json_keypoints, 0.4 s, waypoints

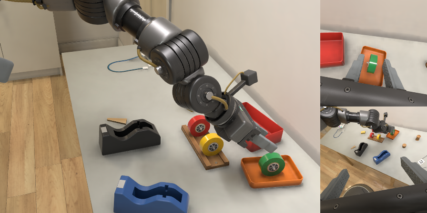R 400 -199 1240, 43 66 -62, 83 -55 0, 110. L 812 116 901, 76 15 -63, 20 -98 0, 40. Camera 606 -521 1390, -3 84 -54, 100 4 1
{"right": {"points": [348.6, -278.0, 1314.4, 346.3, -163.4, 1240.4, 454.6, -235.2, 1240.0]}, "left": {"points": [721.2, 97.7, 977.5, 818.0, 86.3, 901.4, 806.3, 144.9, 901.3]}}

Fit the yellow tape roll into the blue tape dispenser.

{"right": {"points": [348.4, -278.1, 1314.4, 346.2, -163.5, 1240.3, 454.6, -235.3, 1240.0]}, "left": {"points": [639.0, 123.2, 995.3, 736.4, 115.3, 917.2, 716.2, 183.1, 917.2]}}
